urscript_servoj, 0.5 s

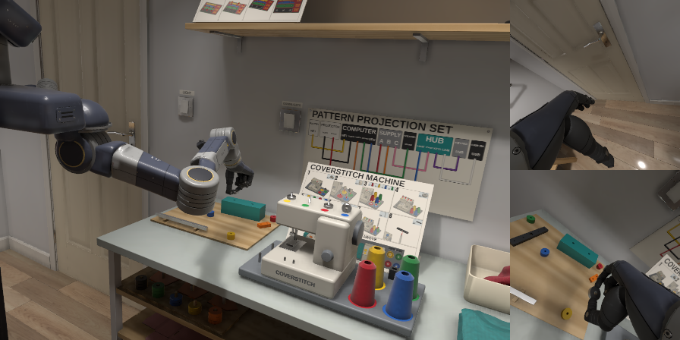R joints 79 78 -77 92 67 -68 20, 515 -436 162, 0 0 -100, 99 -16 0, 11, tips 18 28 107, 18 63 108, 7 45 63, -10 42 56, -22 41 51. L joints 58 95 -72 109 -117 99 -104, 488 270 251, 0 0 -100, -86 -50 0, 96, tips 15 12 123, 21 -106 124, 4 -106 125, -13 -107 122, -28 -104 102. Torso joints 543. Base. Camera -645 -904 579, 91 32 -25, 34 -94 6
servoj([1.3850, 1.3688, -1.3437, 1.5993, 1.1636, -1.1863, 0.3417]) # right
rq_move(226) # right
set_thumb([0.018, 0.028, 0.107]) # right
set_index([0.018, 0.063, 0.108]) # right
set_middle([0.007, 0.045, 0.063]) # right
set_ring([-0.010, 0.042, 0.056]) # right
set_little([-0.022, 0.041, 0.051]) # right
servoj([1.0037, 1.6526, -1.2498, 1.9055, -2.0346, 1.7250, -1.8172]) # left
rq_move(0) # left
set_thumb([0.015, 0.012, 0.123]) # left
set_index([0.021, -0.106, 0.124]) # left
set_middle([0.004, -0.106, 0.125]) # left
set_ring([-0.013, -0.107, 0.122]) # left
set_little([-0.028, -0.104, 0.102]) # left
set_torso([0.543])
set_base([0.000, 0.000, 0.0000])

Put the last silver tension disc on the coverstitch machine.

servoj([1.5243, 1.4505, -1.2048, 1.4120, 1.3980, -1.2658, -0.0185]) # right
rq_move(255) # right
set_thumb([0.018, 0.030, 0.105]) # right
set_index([0.018, 0.058, 0.106]) # right
set_little([-0.021, 0.041, 0.051]) # right
servoj([1.0032, 1.6515, -1.2519, 1.9053, -2.0364, 1.7240, -1.8168]) # left
set_base([0.000, 0.000, 0.0001])
